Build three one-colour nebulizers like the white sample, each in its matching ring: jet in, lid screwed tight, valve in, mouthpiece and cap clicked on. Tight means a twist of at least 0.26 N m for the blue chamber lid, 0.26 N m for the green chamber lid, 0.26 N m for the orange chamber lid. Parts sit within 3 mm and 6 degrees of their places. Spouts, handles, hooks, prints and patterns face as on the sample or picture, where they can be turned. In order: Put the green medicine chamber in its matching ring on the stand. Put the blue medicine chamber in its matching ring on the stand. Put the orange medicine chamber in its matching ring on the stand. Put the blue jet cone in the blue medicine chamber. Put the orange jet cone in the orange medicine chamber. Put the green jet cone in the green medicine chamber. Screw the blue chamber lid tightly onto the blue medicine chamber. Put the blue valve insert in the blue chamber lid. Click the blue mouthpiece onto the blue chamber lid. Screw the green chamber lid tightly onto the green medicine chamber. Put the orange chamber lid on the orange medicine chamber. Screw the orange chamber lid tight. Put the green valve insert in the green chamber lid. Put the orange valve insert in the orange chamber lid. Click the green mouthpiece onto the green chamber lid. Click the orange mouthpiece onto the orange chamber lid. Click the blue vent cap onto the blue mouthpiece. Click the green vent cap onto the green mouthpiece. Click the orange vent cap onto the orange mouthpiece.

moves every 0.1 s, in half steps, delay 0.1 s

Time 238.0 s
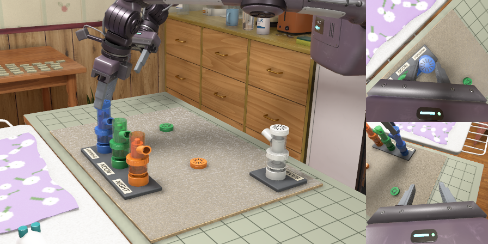C520 R460585608464571439414500551058e554524684 L452588536472595512530497595040e546518514

L512508495500500502500
L510510495499500510500
L508510497499500516500
L506508498501500512500
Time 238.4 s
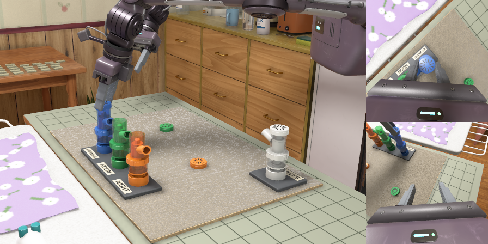C520 R460585608464570439414500551058e554524684 L453589536469594511530499595040e546518507

hold
hold
hold
hold
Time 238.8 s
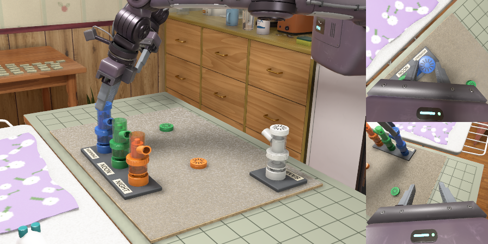C520 R460585608464571439414500551058e554524684 L453589536464593511530500595040e548519501

hold
L506504496
L506498498
L504494498
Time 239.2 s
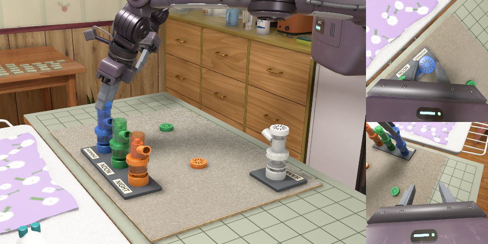C520 R460585608464571439414500551058e554524684 L453589536464593511530500595040e548519501

L504490498
hold
hold
hold
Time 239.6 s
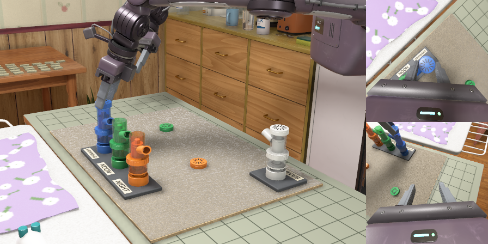C520 R460585608464571439414500551058e554524684 L453588536464593511530500595040e548518501

L504498498
hold
L504500498500500496500
L504500496501498490500
L504502498499498488500
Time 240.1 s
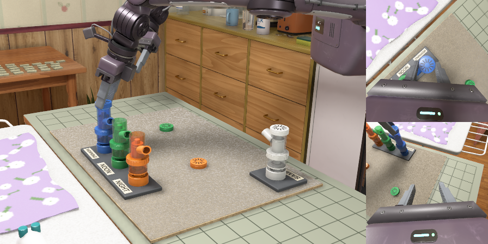C520 R460585608464571439414500551058e554524684 L453588536465593511530500595040e547518502

L504500500499500490500
L506500500500500494500
L508502497
L512506495
